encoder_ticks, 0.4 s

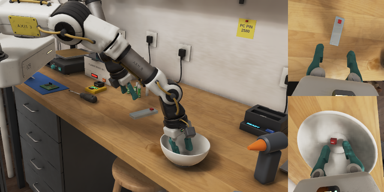R joints 13 81 20 53 -32 33 -115, 646 -214 43, 29 -2 -96, -77 -60 -23, 32. L joints -26 46 2 111 -71 28 130, 464 60 112, 37 28 -88, 60 -80 0, 61. Torso joints 807. Camera 517 -959 510, 0 93 -37, 100 1 5
2199,2970,2276,2647,1684,2424,744,32,1752,2572,2067,3312,1239,2362,3525,61,807

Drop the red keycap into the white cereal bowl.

2224,2815,2282,2800,1691,2432,766,61,1751,2572,2067,3313,1239,2362,3526,61,807
